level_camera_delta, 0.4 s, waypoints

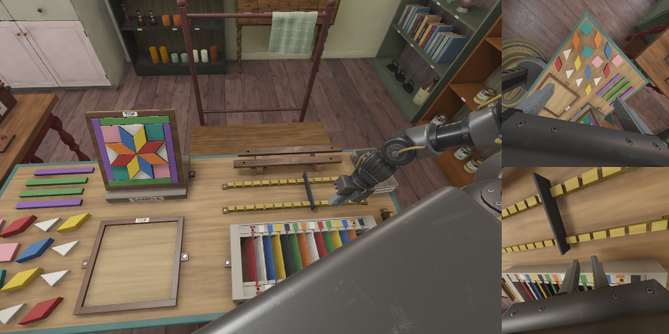R 308 722 402, -29 96 -3, 95 29 8, 22. L -683 372 207, 1 100 -1, -55 2 83, 110. Camera 803, 2 80 60, 100 -3 0

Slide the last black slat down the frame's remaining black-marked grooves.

R429499590503500466500 L499502500500499500500
